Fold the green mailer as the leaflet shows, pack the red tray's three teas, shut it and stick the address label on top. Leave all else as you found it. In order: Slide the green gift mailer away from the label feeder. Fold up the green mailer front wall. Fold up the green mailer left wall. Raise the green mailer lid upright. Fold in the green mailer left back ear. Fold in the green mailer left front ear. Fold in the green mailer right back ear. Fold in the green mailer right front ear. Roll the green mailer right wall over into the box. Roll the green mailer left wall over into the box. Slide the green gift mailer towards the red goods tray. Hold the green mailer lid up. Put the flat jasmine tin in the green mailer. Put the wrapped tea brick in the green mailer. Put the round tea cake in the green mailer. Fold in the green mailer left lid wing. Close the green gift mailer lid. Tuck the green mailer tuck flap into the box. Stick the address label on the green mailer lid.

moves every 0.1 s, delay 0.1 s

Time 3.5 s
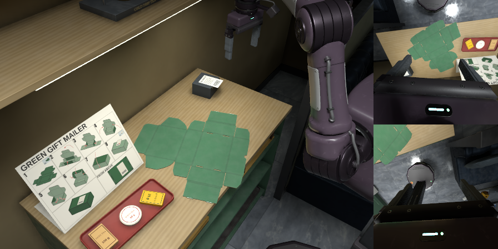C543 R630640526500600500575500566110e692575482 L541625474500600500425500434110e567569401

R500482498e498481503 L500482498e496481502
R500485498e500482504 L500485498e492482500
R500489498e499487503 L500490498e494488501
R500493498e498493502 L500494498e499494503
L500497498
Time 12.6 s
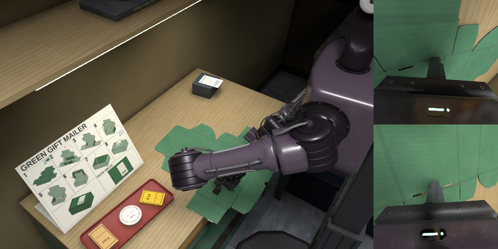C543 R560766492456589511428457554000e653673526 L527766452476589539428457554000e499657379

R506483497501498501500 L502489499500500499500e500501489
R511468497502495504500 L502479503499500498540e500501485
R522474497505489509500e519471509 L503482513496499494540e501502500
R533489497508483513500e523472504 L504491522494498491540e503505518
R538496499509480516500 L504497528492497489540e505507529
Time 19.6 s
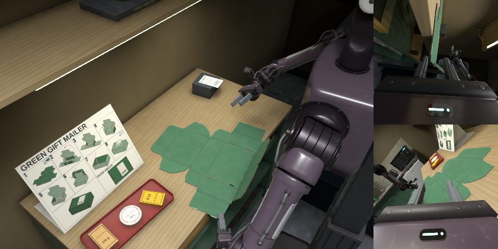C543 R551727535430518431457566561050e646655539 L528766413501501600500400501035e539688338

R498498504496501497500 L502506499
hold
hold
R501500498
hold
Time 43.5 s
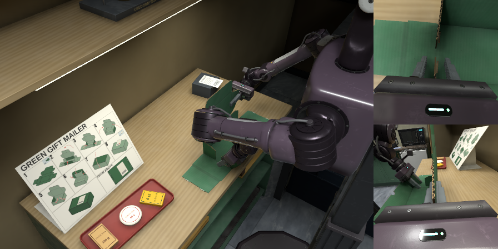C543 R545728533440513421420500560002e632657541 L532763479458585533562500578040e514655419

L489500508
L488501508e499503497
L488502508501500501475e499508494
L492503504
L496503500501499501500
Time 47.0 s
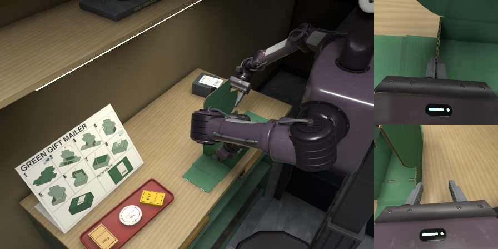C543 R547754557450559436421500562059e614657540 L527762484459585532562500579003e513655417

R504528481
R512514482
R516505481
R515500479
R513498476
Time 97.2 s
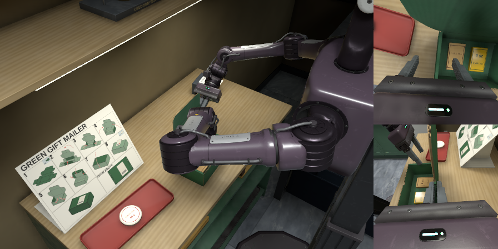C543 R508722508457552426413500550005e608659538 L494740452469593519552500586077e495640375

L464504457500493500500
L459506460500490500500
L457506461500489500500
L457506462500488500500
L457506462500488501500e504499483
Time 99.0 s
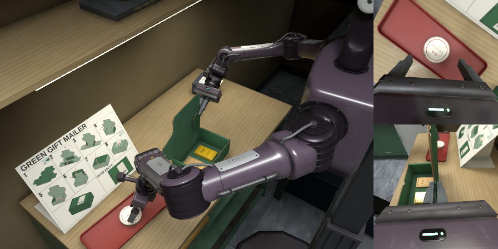C543 R508722508457552426413500550005e608659538 L450747411464593506517500599105e499639349

L501499499
hold
hold
L493513502
L486527505
L486530505
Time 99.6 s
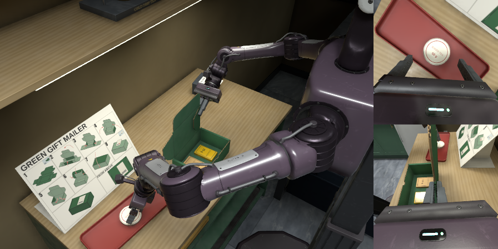C543 R508722508457552426413500550005e608659538 L447753412464593506517500599105e498642354

L490526503
L496522501
L500517500500500500460
L501509499500500500460
L501501499501500501460
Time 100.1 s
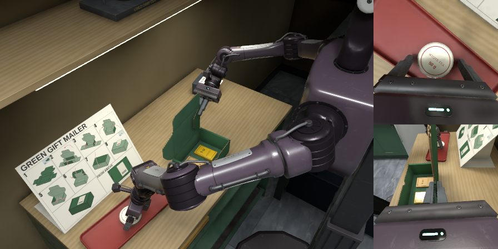C543 R508722508457552426413500550005e608659538 L444765414465593506517500599105e498649361

L501499499
L501499499500500500460
L501499500500500500460
L501499500500500500490
L501499500500500500490
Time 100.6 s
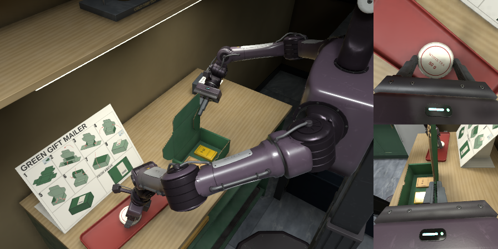C543 R508722508457552426413500550005e608659538 L444765413464593506517500599082e498649360

L502496500500500500490
L502481500e497489499
L504466501
L516465508500501500500
L529473515500503500500
L539480523500504500500
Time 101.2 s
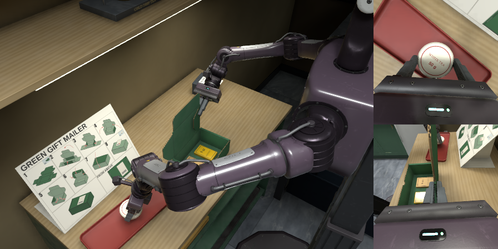C543 R508722508457552426413500550005e608659538 L451751417464593507519499598082e497641355

L546484527499505500500
L549486529499505500500
L549486530500505500500e496499519
L549486529500505499500e495498522
L547487529500505499500e496501527
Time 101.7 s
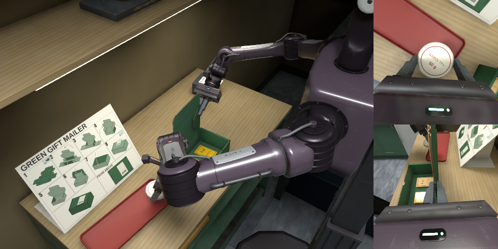C543 R508722508457551426413500550005e608659538 L474744432465593510527500596082e496639361

L542491535500505500500e496504536
L537495542500505500500
R501499499 L532497547500505500500
L530499549500504500500
L529499549500502500500
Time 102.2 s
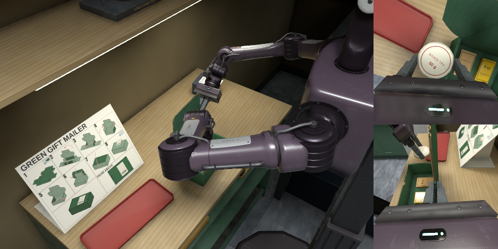C543 R508722508457551426413500550005e608660538 L495740454466593513536500593082e496643385

L530499548500501500500
L530500547
L527504543
L518517529
L509530514e515514519
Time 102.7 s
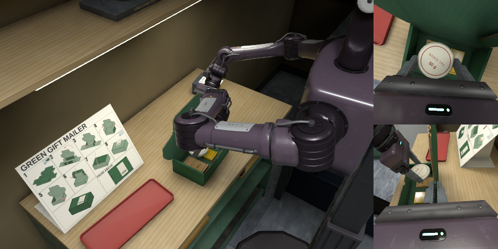C543 R508722509457551426413500550005e608660538 L511742481467593513537500593082e506650410

L503536503
L500535499
L500528498
L500518498501500500517
L501509498
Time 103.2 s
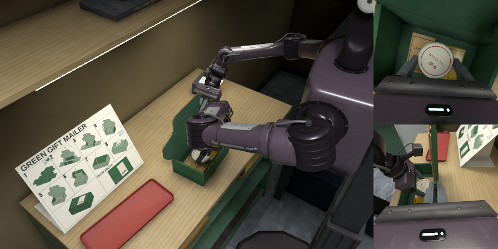C543 R508722508457552426413500550005e608660538 L512760483467593513537500593082e511658413

hold
hold
hold
hold
L500495498
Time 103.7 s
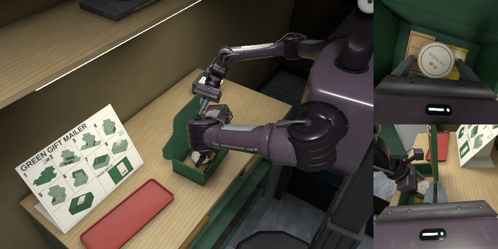C543 R508722508457552426413500550005e608660538 L512762483467593514537500593099e511658413

L500477498
L500459498500500500460
L499453495500499499460
L497458488501497496460
L490469471504491489500
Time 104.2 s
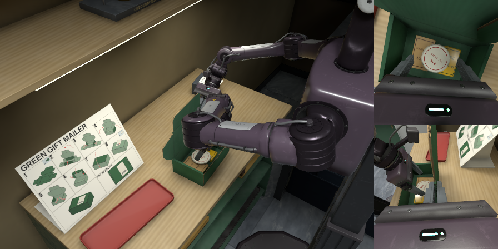C543 R508722508457551426413500550005e608660538 L512745482468594514536498593099e505650407

L483480455506486482460
L480485447507484479467e479492426
L480486445507483478500
L481485446508483478500
L481485450508483478500
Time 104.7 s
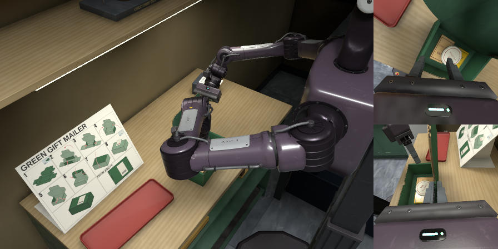C543 R508722508457552426413500550005e608660538 L502734457497598521505480598050e496646367

L478487463508482477500
L475489478509480474500
L472492494509478472500
L469493504509478472500
L469492510510478472500
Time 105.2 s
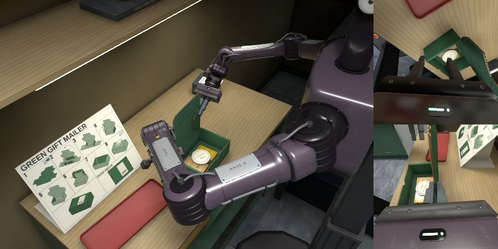C543 R508722508457552426413500550005e608660538 L488728444531585542457473586050e500647351

L469492511511478472500
L469492511510479474500
L469493513508481477500
L467497522506486483500e492500551
L465501530504491489500e493493566
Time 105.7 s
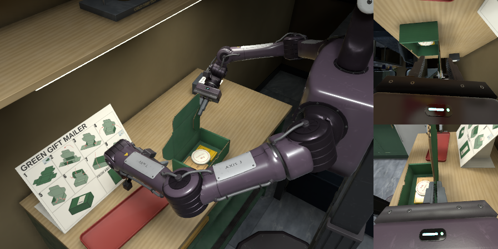C543 R508722508457552426413500550005e608659538 L469725451544556570419493558050e498652367

L474499522502496496500
L491497508
hold
hold
hold
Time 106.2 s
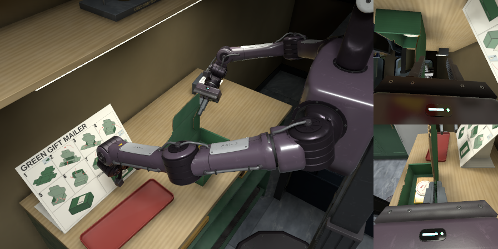C543 R508722508457551426413500550005e608660538 L460725459544551573416496553050e497651379

hold
L503500500
L504500500
hold
hold
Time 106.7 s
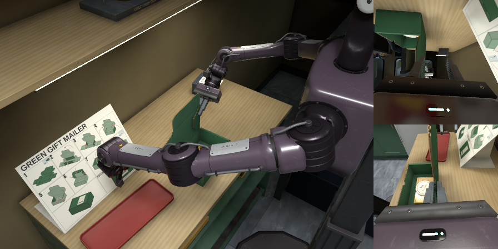C543 R508722508457551426413500550005e608660538 L460725459544552573415496553050e497651379

hold
hold
L515499505
L527500510
L529499504
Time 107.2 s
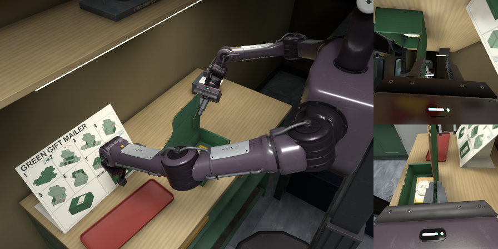C543 R508722508457551426413500550005e608660538 L466726462544552573416496553050e498653374

L525498496
L524498494
L523498497
L522497503
L521496508
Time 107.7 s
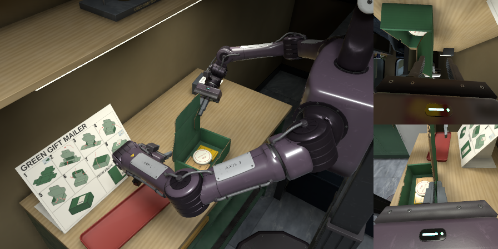C543 R509722508458552425413500549005e607659538 L478725460544552573415496553049e500656360

R499498499500501501500 L519495513
L517494515
R500499498 L514494518
L511496520
L508496521
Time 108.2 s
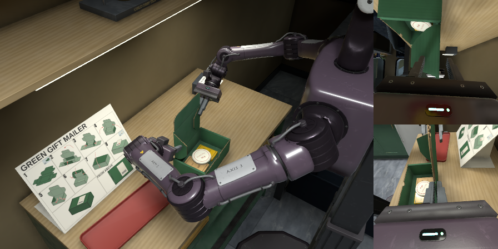C543 R508722509457551426413500550005e608659538 L486723469544552573416496554050e501659361

L507497520
L505497513
L502498504500500500500
hold
L501499500501500500460
